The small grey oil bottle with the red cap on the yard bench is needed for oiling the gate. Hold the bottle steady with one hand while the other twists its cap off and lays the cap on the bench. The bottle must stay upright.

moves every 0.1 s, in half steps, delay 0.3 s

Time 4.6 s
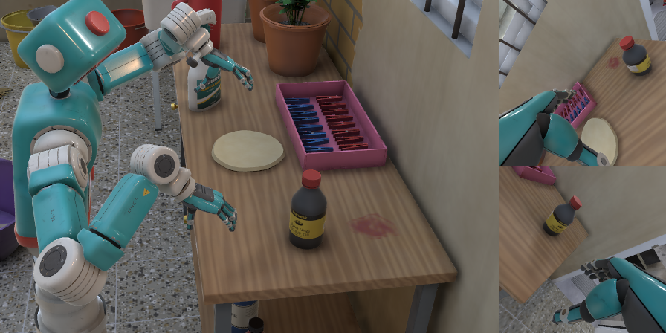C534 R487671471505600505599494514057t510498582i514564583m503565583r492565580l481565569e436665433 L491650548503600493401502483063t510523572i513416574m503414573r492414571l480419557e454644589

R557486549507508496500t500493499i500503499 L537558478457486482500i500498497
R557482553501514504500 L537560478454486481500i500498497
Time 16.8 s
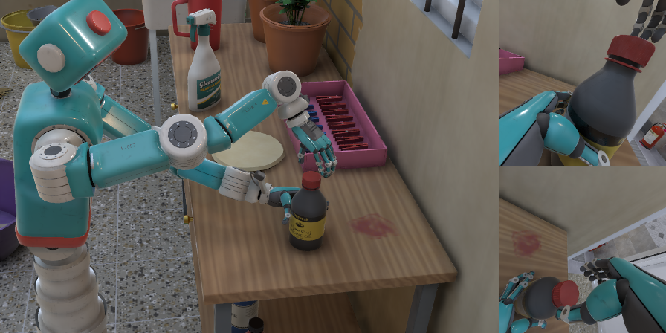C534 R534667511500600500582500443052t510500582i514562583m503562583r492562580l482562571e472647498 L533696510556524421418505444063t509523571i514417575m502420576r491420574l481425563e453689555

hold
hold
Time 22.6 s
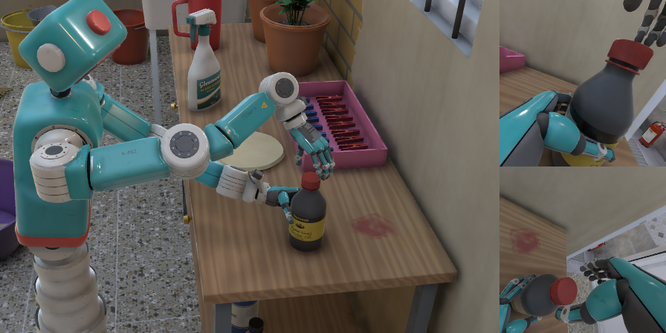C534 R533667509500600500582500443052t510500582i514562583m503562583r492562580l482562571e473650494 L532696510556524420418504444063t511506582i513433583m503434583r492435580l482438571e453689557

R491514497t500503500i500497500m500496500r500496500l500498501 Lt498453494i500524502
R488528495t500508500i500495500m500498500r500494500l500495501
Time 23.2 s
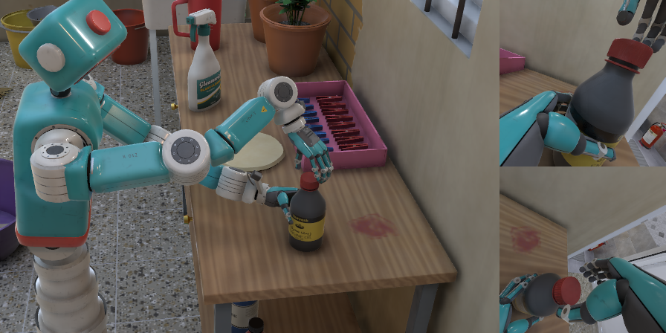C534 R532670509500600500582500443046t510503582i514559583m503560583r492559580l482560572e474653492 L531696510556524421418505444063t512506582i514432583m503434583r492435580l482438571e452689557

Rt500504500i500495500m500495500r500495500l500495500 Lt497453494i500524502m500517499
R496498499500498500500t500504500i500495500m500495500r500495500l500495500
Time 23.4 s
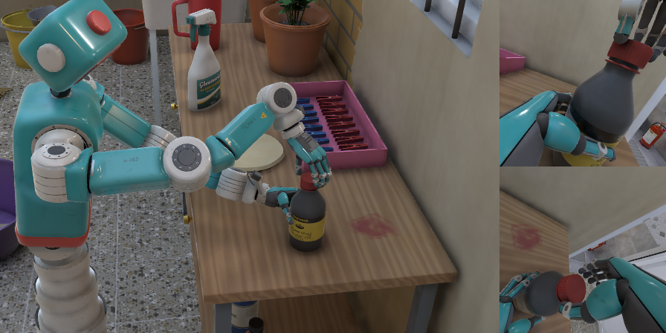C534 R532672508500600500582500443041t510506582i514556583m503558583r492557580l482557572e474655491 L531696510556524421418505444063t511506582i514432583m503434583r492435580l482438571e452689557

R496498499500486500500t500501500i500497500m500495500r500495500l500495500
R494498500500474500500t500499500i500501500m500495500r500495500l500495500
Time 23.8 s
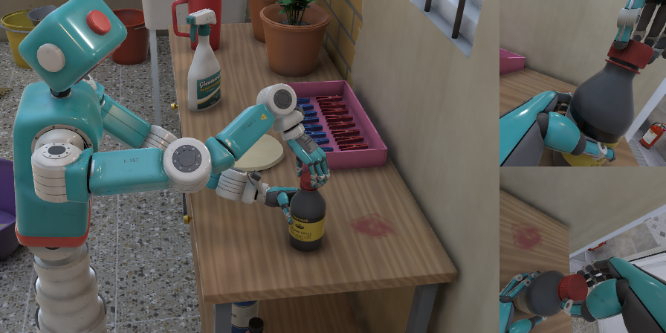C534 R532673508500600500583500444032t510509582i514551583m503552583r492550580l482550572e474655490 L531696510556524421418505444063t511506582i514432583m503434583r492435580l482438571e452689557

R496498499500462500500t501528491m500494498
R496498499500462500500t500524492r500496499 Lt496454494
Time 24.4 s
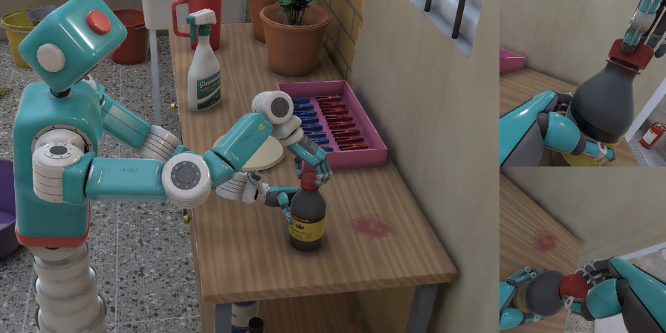C534 R532673508500600500597500477028t511512582i514550583m502551583r492546581l482546572e474659483 L532696510556524421418505444063t511506582i514432583m503434583r492435580l482438571e453689557

R496498501500468500500t500529489r501496499
R496498499500466500500t500530488i499483495
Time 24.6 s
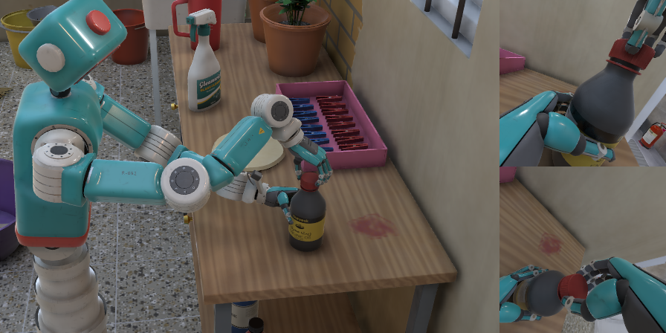C534 R532673508500600500599500490028t511512582i514549583m502550583r491545580l481545572e474659481 L531696510556524421418505444063t511506582i514433583m503434583r492435580l482438571e453689557

R494498500500466500500
R494500500500468500500t501531487i499482495
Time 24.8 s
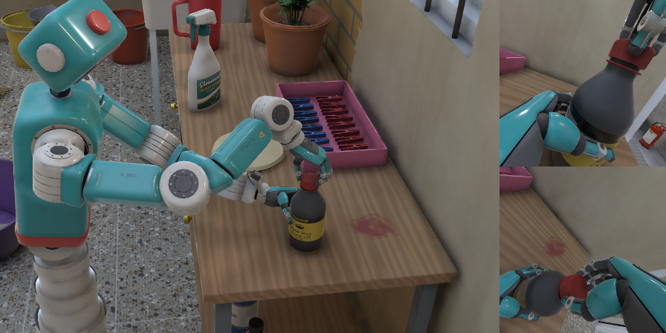C534 R532673508500600500600500502028t511512582i514549583m502550583r491544580l481544572e474660479 L531696510556524421418505444063t511506582i514433583m503434583r492435580l482438571e453689557

R496500501500470500500
R496498501500472500500t501532487m501489497r501495498
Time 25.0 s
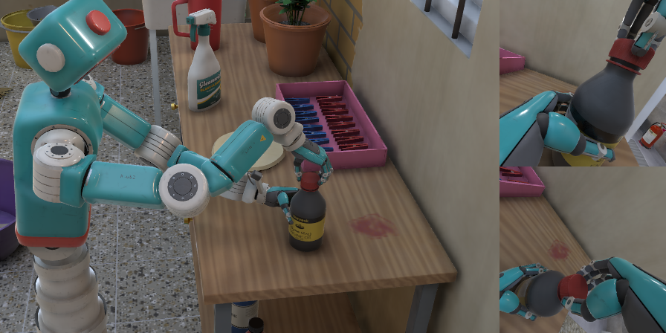C534 R532673508500600500599500514028t511512582i514549583m502550583r492544580l481544572e474660478 L531696510556524420418505444063t511506582i514433583m503434583r492435580l482438571e453689557

hold
R496500499500494500500t501533486i500481494 Lt496454494i500523502m501518499
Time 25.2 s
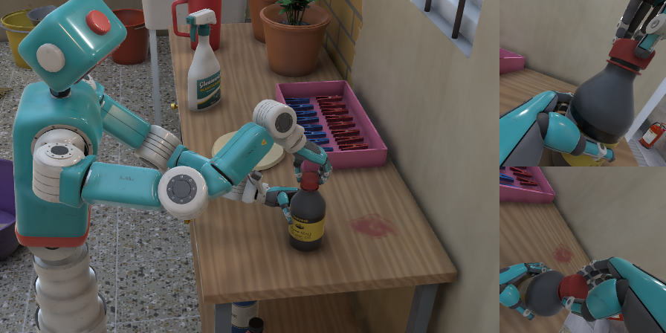C534 R532673508500600500597500526028t511512582i514549583m502550583r492544580l481544572e474660477 L531696510556524420418505444063t510506582i514433583m503434583r492435580l482438571e453689557

Rt501534485r500496499
Rt501534484i499480493
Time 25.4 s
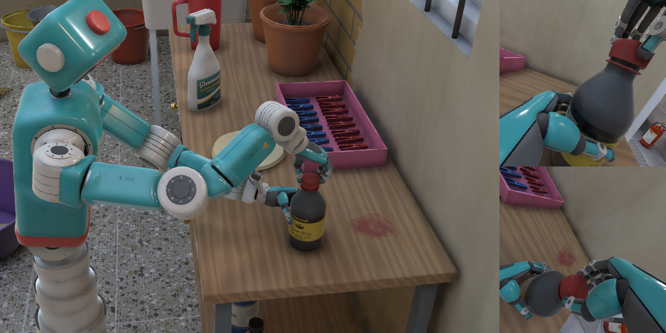C534 R532673508500600500593500536028t511512582i514549583m502550583r492544580l481544572e474660477 L531696510556524421418505444063t511506582i514433583m503434583r492435580l482438571e453689557

R496498501500498500500t501533486i498482494
R497498499500484500500t501530488i498483495
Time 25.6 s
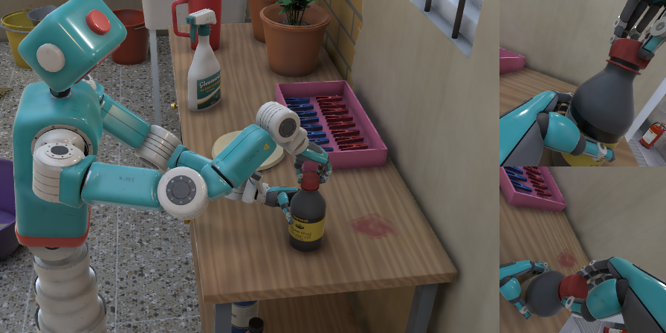C534 R532673508500600500592500538028t511512582i514549583m503550583r492544580l481544572e474660477 L531696510556524420418504444063t511506582i514433583m503434583r492435580l482438571e453689557

R497498499500466500500t501523493i499488497m500492498r501496499
R496498499500450500500t500508498i500496499m500497499r500499500
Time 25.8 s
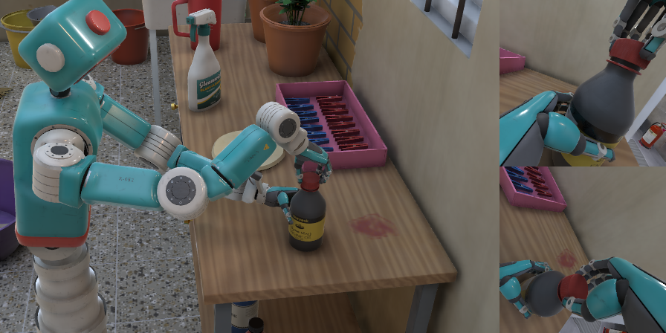C534 R532673508500600500592500539028t510512582i515548583m503550583r492545580l481544572e474660477 L531696510556524420418504444063t511506582i515433583m503434583r492435580l482438571e453689557

R496498499500444500500t500499500i500501500m500501500r500501500l500501500
R496498499500460500500t500498500i500503500m500504500r500504500l500504500
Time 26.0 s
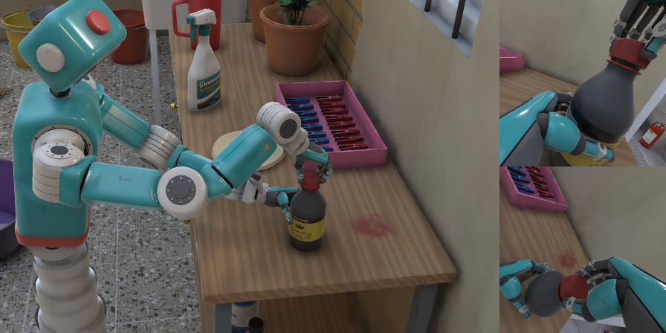C534 R532673508500600500590500543028t509511582i515548583m503550583r492545580l481544572e474660477 L531696510556524420418504444063t511506582i515433583m503434583r492435580l482438571e453689557

Rt499497499i500505500m500506500r500506500l500506500
R494498502500512500500t499492499i500510500m500508500r500511500l499514500 Lt495455495i499522502r500509501
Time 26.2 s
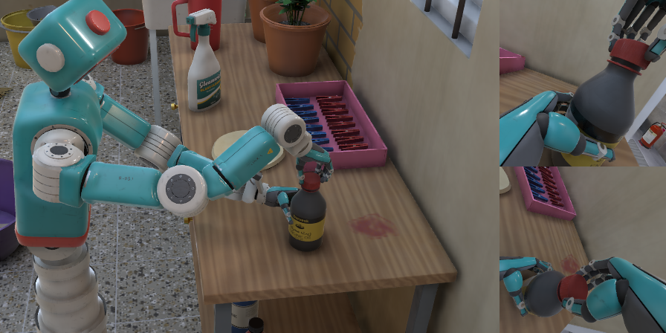C534 R532673508500600500581500558029t510510582i515549583m503550583r492545580l481544572e474659477 L531696510556524420418504444063t511506582i515433583m503434583r492435580l482438571e453689557

R494498500500538500500i499506500m500504500r500510500l500511500
R494500500500562500500t500497500r500506500
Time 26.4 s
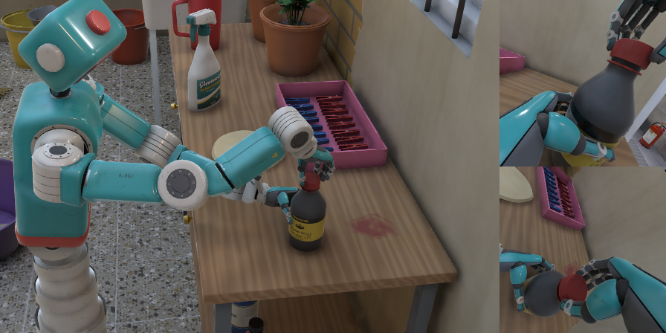C534 R532672508500600500571500571033t510508582i515550583m503551583r492546580l481545572e474657479 L531696510556524421418504444063t510506582i515433583m503434583r492435580l482438571e453689557

R494500500500580500500t500502501e501508496
R494498502500586500500
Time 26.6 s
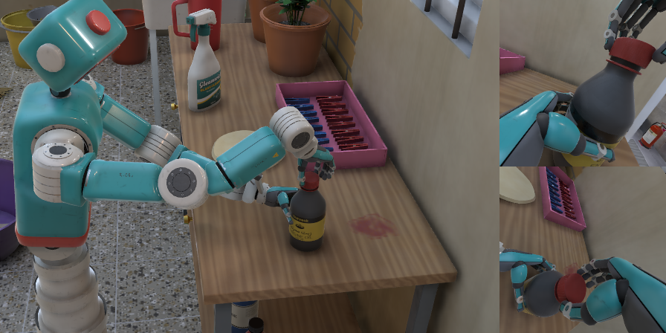C534 R532672508500600500573500569040t510505582i515555583m503556583r492551581l481552573e474657479 L532696510556524420418505444063t510506582i515433583m503434583r492435580l482438571e453689557

R496498501499588498500
R497498503499588498500
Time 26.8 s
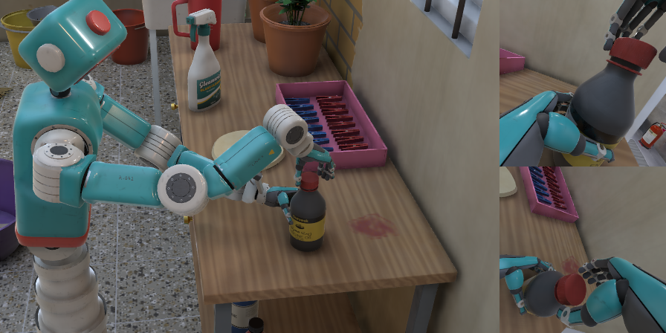C534 R532672508500600500586500552047t509501581i514558583m503558583r492557580l481558572e474659477 L531696509556524420418505444063t510506582i515433583m504434583r492435581l482438571e453689557

R496498501500586500500
R496500501500580500500 Lt497455495
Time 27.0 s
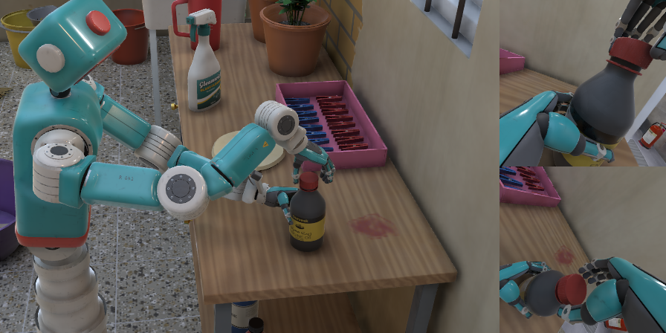C534 R532672508499600500597501523045t509503582i514558583m503558583r492557580l481559572e474660477 L531696509556524420418505444063t509506582i515433583m504434583r492435581l482438571e453689557

R496500501500570500500t501504500i500494500m500495500r500495500l500496500
R494498500500544500500t501510500i500490500l500495500
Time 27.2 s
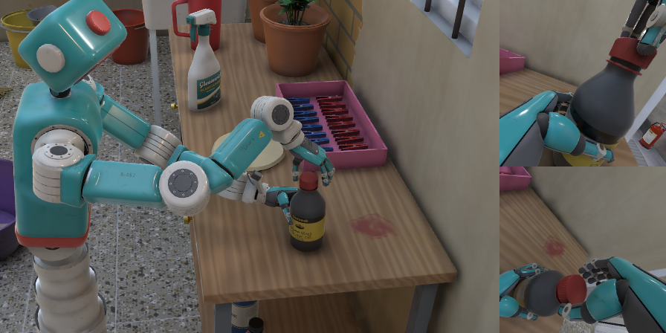C534 R532672508500600500600500490044t509504582i514558583m503558583r492557580l481559572e474659480 L531696509556524420418505444063t509506582i515433583m504434583r492435581l482438571e453689557

R494498500500514500500i500495500m500495500r500495500
R496500499500480500500t500498500i500495500m500495500r500495500l500496500
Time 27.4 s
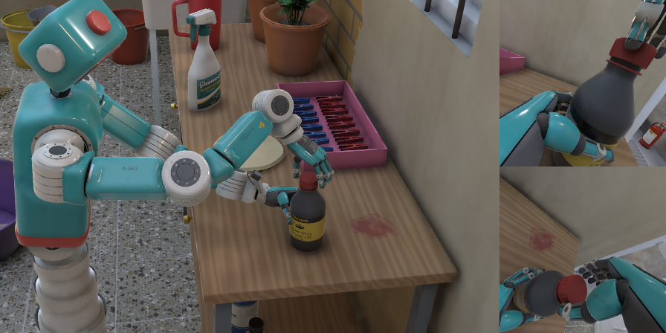C534 R532672508500600500592500462044t509504582i514558583m503558583r492557580l481559572e474657486 L531696510556524420418505444063t509506582i515433583m504434583r492435581l482438571e453689557

R496500499500450500500t500499500i500499500m500497500r500494500l500494500 Lt498455495i499521502
R495500497502420499500t500509498i500494499m500498499r500494500l500494500
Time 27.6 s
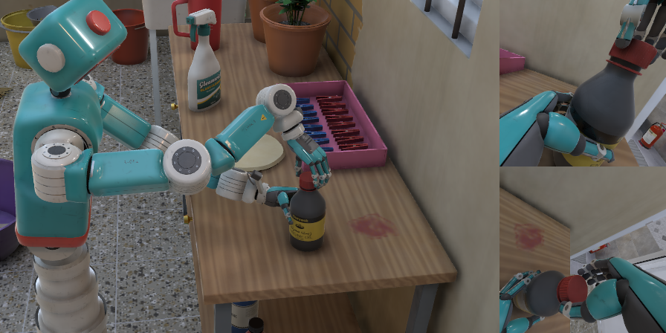C534 R532672508500600500584500445036t510508583i514552583m503554583r492554581l481555572e474655490 L531696510556524420418505444063t510506582i515433583m504434583r492435581l482438571e453689557

R495498497502398499500t501520496i500491498m500497499e500516446
R496498499500388500500t502525493i499487497m500494498
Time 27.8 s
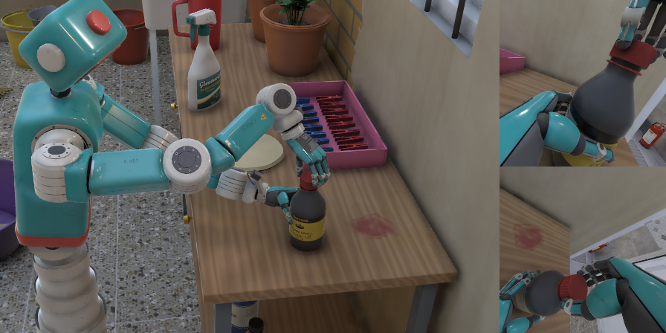C534 R532672508500600499586500449033t510509583i514551583m503552583r492551581l481553572e474656489 L531696510556524420418505444063t510506582i515433583m504434583r492435581l482438571e453689557

R496498501500388500500t501517496i499490498m500495499
R496498501500396500500t500505500i500497500m500498500r500501500
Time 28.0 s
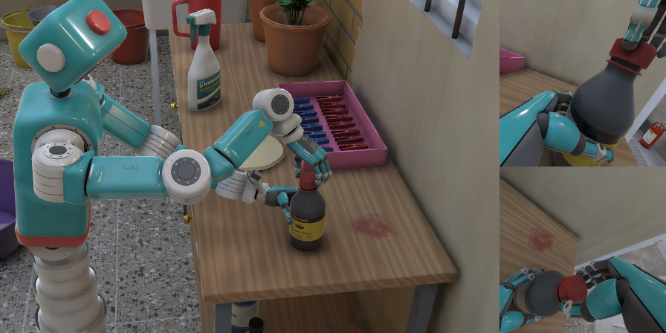C534 R532672508500600500597500475032t510508582i514549583m503551583r492547581l481548572e474658483 L531696510556524420418505444063t510506582i515433583m504434583r492435581l482438571e453689557

R496496499501410497500t499497500i500501500m500501500r500502500l500502500
R496498499501442497500t499496500i500503500m500504500r500504500l500504500
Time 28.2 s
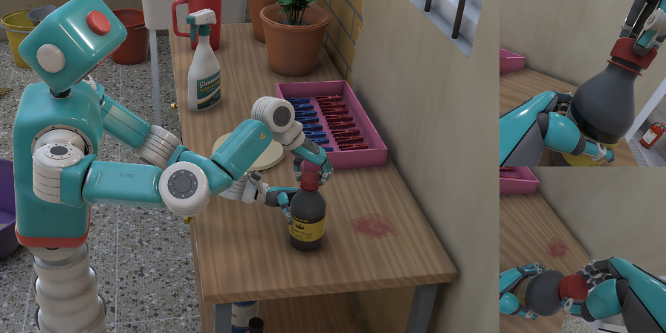C534 R532672508499600500599501515029t511511582i514549583m503551583r492546581l481547572e474659478 L531696510556524421418505444063t510506582i515433583m503434583r492435581l482438571e453689557

R494498502499474498500t499495500i500505500m500506500r500506500l500506500
R494498502t499495500i500507500r500510500l500510500
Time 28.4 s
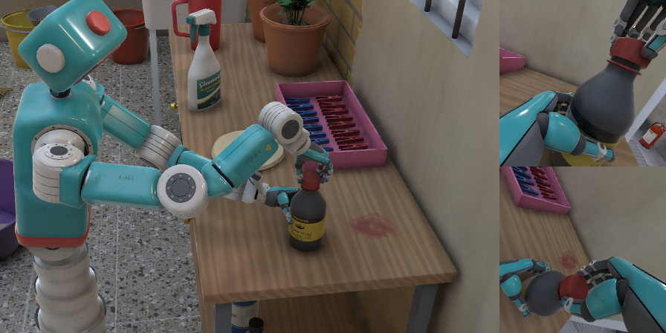C534 R532672508499600500586501551030t511510582i514549583m503551583r492546581l481547572e474659477 L531696510556524421418505444063t511506582i514433583m503434583r492435581l482438571e453689557

Rt499497500m500503500
R494500500t499500500
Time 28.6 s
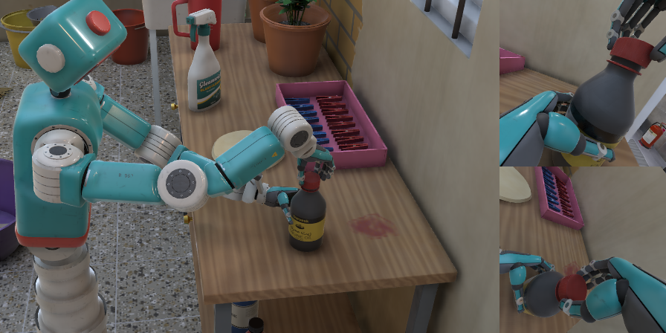C534 R532672508500600501571499570034t511507582i514551583m503552583r492548581l481549572e474657478 L531696510556524420418505444063t510506582i514433583m503434583r492435581l482438571e453689557

Rl501501500 Lt498456495r501509501
R494500500500502500500
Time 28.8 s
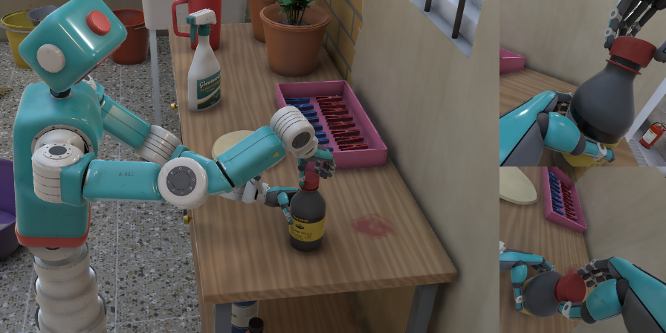C534 R532672508500600500569500573041t511504582i514555583m503556583r492553581l481555573e474656479 L531696510556524420418505444063t510506582i514433583m503434583r492435581l482438571e453689557

R494500502500520500500
R494500502500540500500
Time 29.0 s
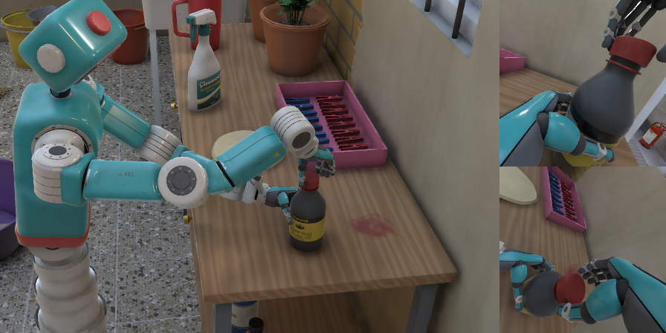C534 R532672508500600500569500572044t510503582i514557583m503557583r492557581l481559572e474656479 L531696509556524421418505444063t510506582i514433583m503434583r492435581l482438571e453689557

R494498500500562500500
R494498500500578500500
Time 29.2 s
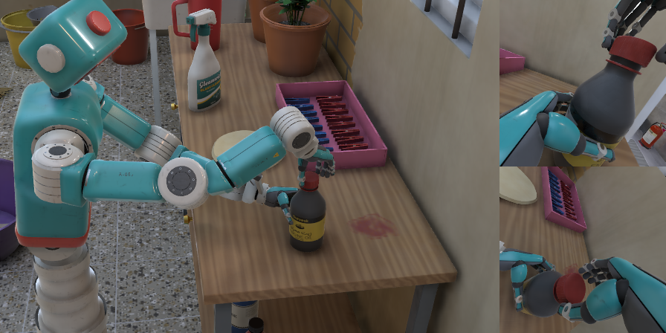C534 R532672508500600500569500572043t510504582i514557583m503557583r492558581l482559572e474656479 L531696509556524421418505444063t510506582i515433583m503434583r493435581l482438571e453689557

R494500502500586500500
R495500504500588500500
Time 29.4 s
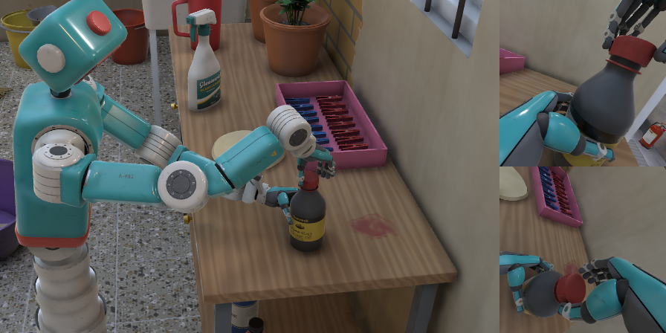C534 R532672508500600500579500562043t510504582i514557583m503557583r492558581l482559572e474658477 L531696509556524421418505444063t510506582i515433583m504434583r493435581l482438571e453689557

R495498504500588500500
R496498501500586500500
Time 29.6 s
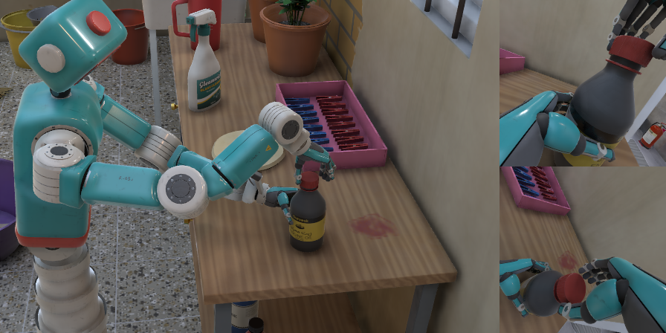C534 R532672508500600500593500538043t510504582i514557583m503557583r492558581l482559572e474659477 L531696509556524421418505444063t510506582i515433583m504434583r493435581l482438571e453689557

R496498499500580500500
R494498502499570498500t500504500i500495500m500495500r500495500l500496500
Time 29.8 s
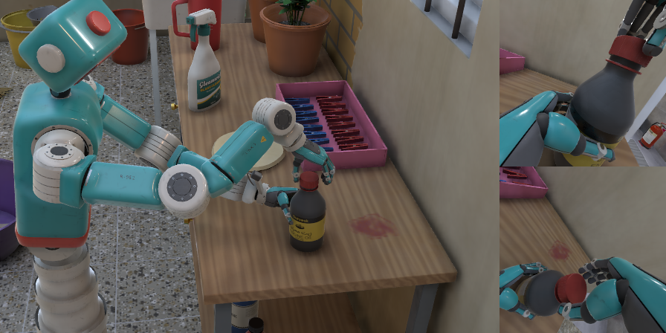C534 R532672508500600500600500507043t510504582i514557583m503557583r492558581l482559572e474660479 L531696509556524421418505444063t510506582i515433583m504434583r493435581l482438571e453689557

R494500502499544498500t500510500i500490500r500490500l500490500
R496500499500514500500i500496500m500495500r500495500l500496500
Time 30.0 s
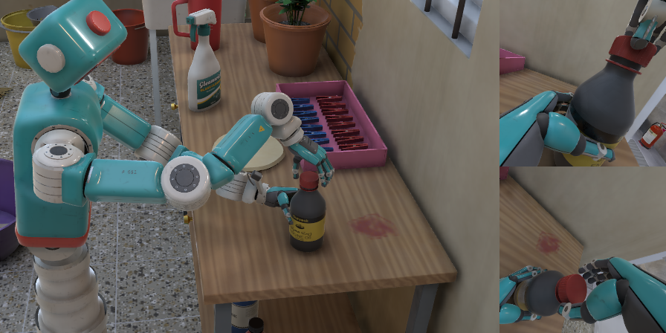C534 R532672508499600500597500475043t510504582i514557583m503557583r492558581l482559572e474658483 L531696510556524421418505444063t510506582i515433583m504434583r493435581l482438571e453689557

R495498497502480499500t500500499i500495500m500495500r500495499l500497500e503498482
R495498497502450499500t500500499i500498500m500499500r500495499l500496500
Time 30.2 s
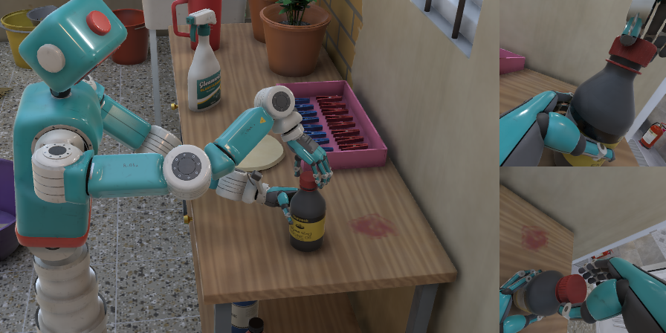C534 R532672508500600500587500450041t510505582i514556583m503556583r492557581l482558572e474656489 L531696510556524421418505444063t510506582i515433583m504434583r493435581l482438571e453689557

R496500499500418500500t501510498i500493499m500499499
R494500500500398500500t501521496i500491498m500496499
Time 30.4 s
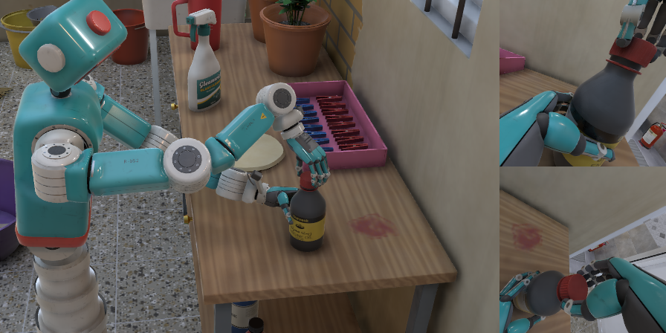C534 R532672508500600499583500445032t510510583i514551583m503552583r492550581l482551572e474655490 L531696510556524420418505444062t511506582i515433583m504434583r493435581l482438571e453689557

R494498500500390500500t502525493i499488497m500495499
R496496499500390500500t501518496i499491498m500496499 Lt498457496i499520502m499519499r500509501
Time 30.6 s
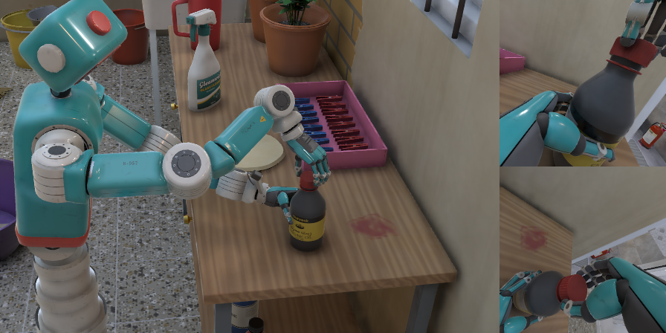C534 R532672508500600500591500459033t510508582i514550583m503551583r492548580l482550572e474656485 L531696510556524420418505444063t510506582i515433583m504434583r493435581l482438571e453689557

R498496501500396500500t500505499i500497499m500498499
R496496501499410498500t500497500i500501500m500501500r500501500l500502500
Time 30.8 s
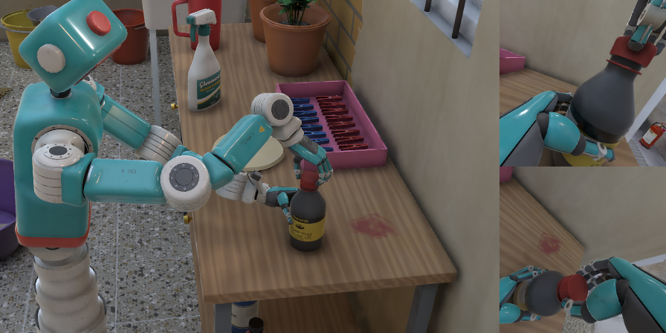C534 R532672508500600500600500495030t510511582i514550583m503551582r492546580l482548572e474658479 L531696510556524421418505444062t511506582i515433583m503434583r493435581l482438571e453689557

R494498502499442498500t499495500i500503500m500503500r500503500l500504500
Rt499494500i500505500m500506500r500506500l500506500
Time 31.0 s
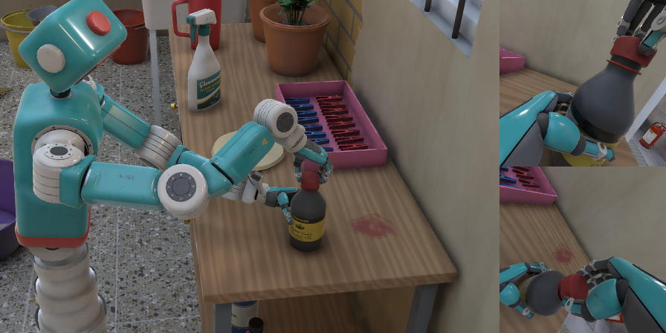C534 R532672508499600500594501535029t510512582i514550583m502551583r491546580l482548572e474659476 L531696509556524421418505444062t511506582i514433583m503434583r492435581l482438571e453689557

R494498500500510500500t499495500i500507500r500510500l500509500
R494498500500538500500t500498500i500504500
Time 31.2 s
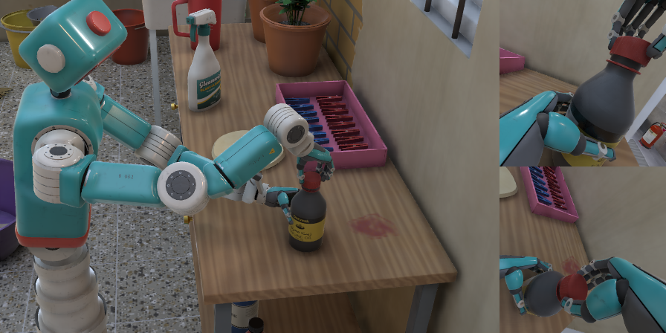C534 R532672508500600500577500564032t511510582i514551583m502551582r491546580l482548572e474657477 L532696509556524421418505444062t511506582i514433583m502434583r492435581l482438571e453689557

R494500500498562501500
R494500502500578500500r500502500l500501500
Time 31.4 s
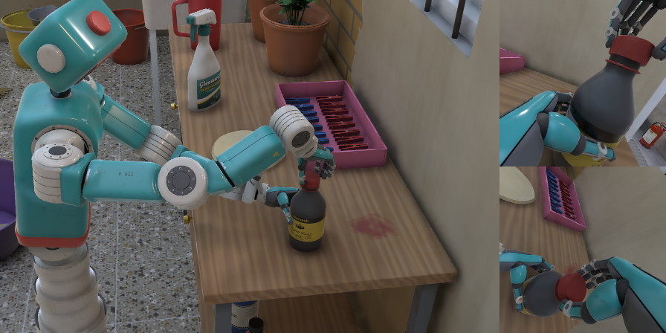C534 R532672508500600500570500571038t510506582i514553583m502554582r491549580l482552572e474656478 L531696510556524421418505444062t511506582i514433583m502434583r492435581l482438571e453689557

R494500502500586500500
R496500501500588500500
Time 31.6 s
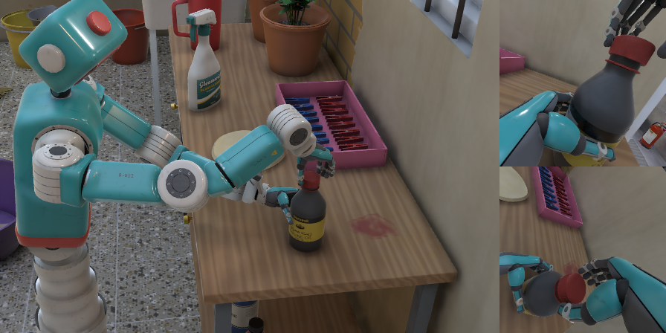C534 R532672508500600500578500562043t510504582i514557583m502557582r491555580l482558572e474657477 L532696510556524421418505444062t511506582i514433583m502434583r492435581l482438571e453689557

R496498501499588498500 Lt496456496i500519502m501518499r500508501
R494498502499586498500
